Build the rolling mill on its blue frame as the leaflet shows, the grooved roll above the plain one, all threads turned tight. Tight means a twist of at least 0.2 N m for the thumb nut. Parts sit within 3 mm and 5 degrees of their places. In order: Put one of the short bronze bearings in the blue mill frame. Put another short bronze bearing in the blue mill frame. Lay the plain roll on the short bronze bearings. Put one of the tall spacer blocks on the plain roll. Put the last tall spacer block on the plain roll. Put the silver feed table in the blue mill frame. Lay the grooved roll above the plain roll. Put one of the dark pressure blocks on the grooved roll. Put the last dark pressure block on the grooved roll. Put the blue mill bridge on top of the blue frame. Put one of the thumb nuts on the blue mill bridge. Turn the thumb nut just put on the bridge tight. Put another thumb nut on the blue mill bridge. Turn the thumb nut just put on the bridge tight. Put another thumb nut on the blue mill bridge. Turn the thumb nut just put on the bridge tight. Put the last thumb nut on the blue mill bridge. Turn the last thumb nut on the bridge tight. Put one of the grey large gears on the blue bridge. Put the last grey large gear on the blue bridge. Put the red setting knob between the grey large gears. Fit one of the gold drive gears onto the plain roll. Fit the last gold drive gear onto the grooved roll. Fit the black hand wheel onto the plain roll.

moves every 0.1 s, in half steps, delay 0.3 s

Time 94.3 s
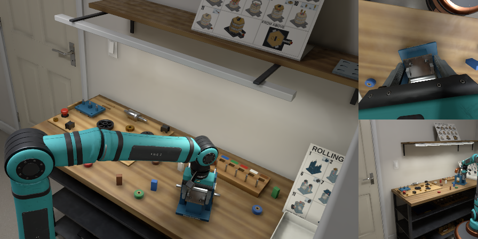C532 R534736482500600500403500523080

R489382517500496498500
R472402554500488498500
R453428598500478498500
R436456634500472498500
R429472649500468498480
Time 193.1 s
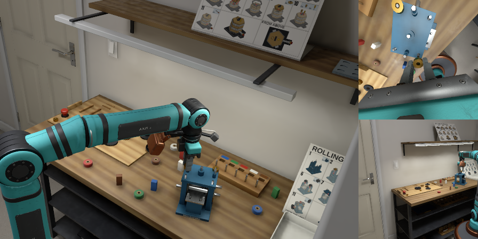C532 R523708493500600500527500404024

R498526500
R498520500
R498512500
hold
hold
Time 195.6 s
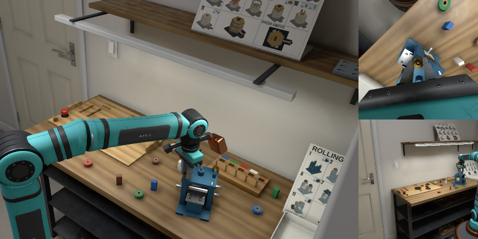C532 R523717493500600500454500589024

R496500499500644500500
R496500499500642502500
R496500499500642502500
R496500499500644502500
R496500499500644502500
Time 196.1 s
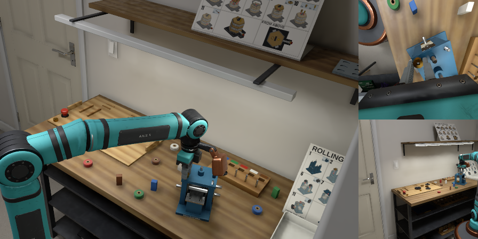C532 R523717493500600500552499585024

R496500499500644502500
R496500499500642502500
R496500499500614500500
R496498499500572500500
hold
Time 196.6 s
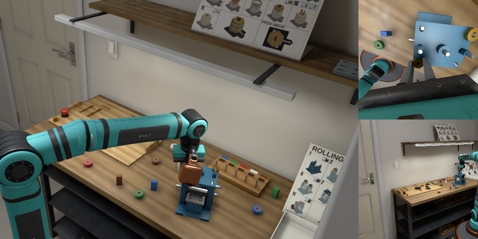C532 R523717492501600500600499500024

hold
hold
hold
R496500499500452500510
R496500499500406500506
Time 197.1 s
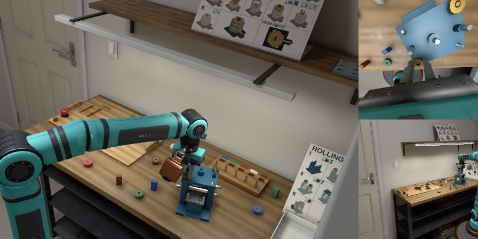C532 R523717492501600500592499460024

R498498500500370502500
R498496500500358500500
R498498500500354500500
R498498500500354500500
R498498500500354500500
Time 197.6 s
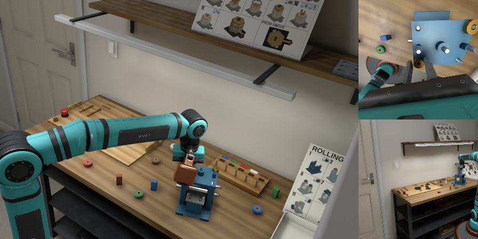C532 R523717493500600500600500508030

R498498500500354500500
R498498498502354500500
R496496497502354498500
R498496498502354498500
R498496500500354498500
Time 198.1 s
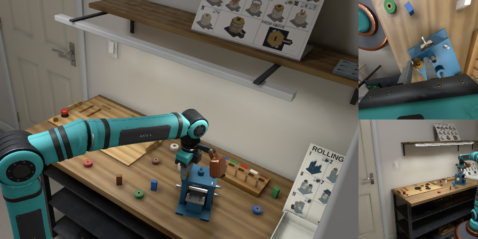C532 R523717493499600500543501590030

R498498500500354500500
R498498500500354500500
R498498498500354500500
R498498498502354500500
R498498500502354500500
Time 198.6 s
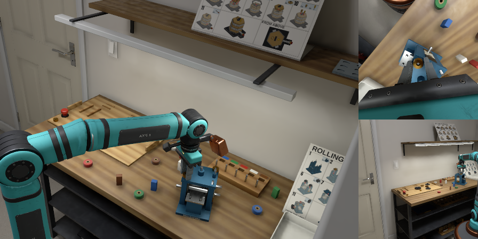C532 R523717493500600499444500583030

R498498500500354500500
R498498500500354500500
R498498500500354500500
R498498500500354502500
R498498500500354502500
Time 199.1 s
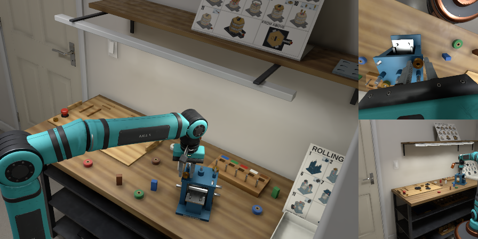C532 R523717493500600500400500494030

R498498498500354500500
R498498498500354500500
R498498498500356500500
R498498500498390500500
R498498500498438500486
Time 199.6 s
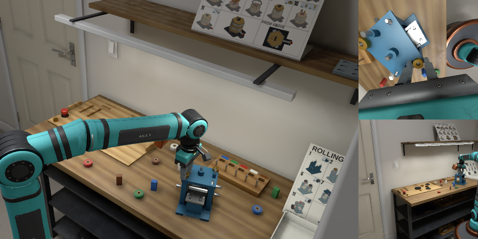C532 R523717493500600500455500411030

R498496500500512500500
R498496498500574500500
R498496498500618500500
R498498498500638500500
R498498498500644500500
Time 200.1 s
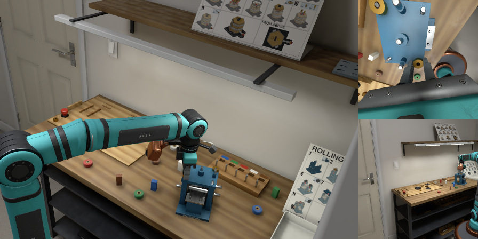C532 R523717493500600500503500400025

R496498497500644500500
R496498497500644500500
R496498497500646500500
R496498497500646500500
R496498497500646500500
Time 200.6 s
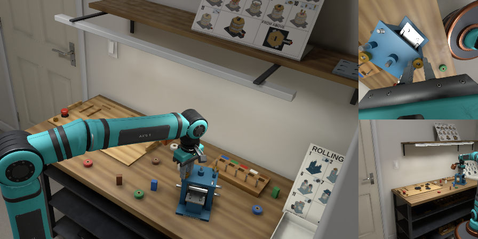C532 R523717493500600500420500439024

R496498497500646500500
R496498497500646500500
R496498497500644500500
R496498497500644500500
R496498497500644500500
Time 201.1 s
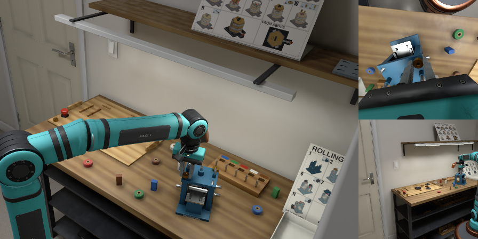C532 R523718493500600500407500537024

R496498497500646500500
R496498497500646500500
R496498497500646500500
R496498499500646500500
R496498499500646500500
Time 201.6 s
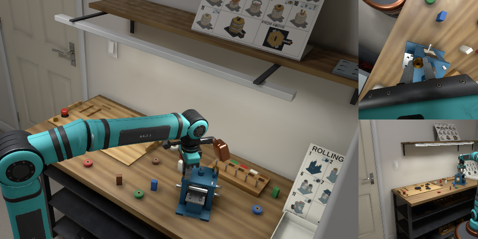C532 R523718493500600500482500598024

R496498499500646500500
R496498499500644500500
R496498499500644500500
R496498499500644500500
R496498499500616500500
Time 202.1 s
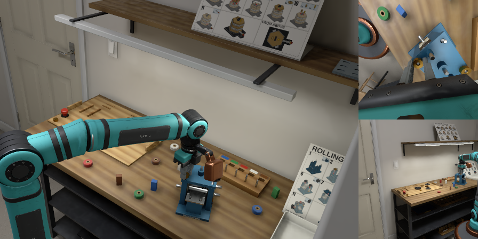C532 R523718493500600500575500566024

R496498499500572500500
hold
hold
hold
hold
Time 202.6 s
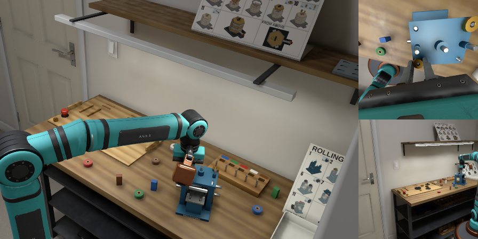C532 R523718492500600500600500492024

R496496499500454500510
R496496499500408500506
R496498499500370500500
R498498500500358500500
R498498500500356500500
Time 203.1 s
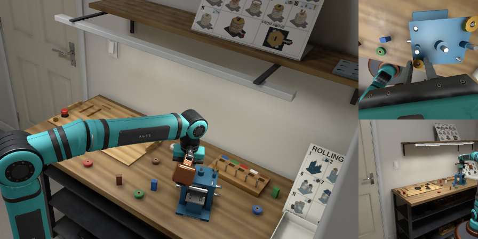C532 R523718493500600500600500501035

R498498500500356500500
R498498498500356498500
R498498498500354498500
R498498498500354498500
R498496500500354500500
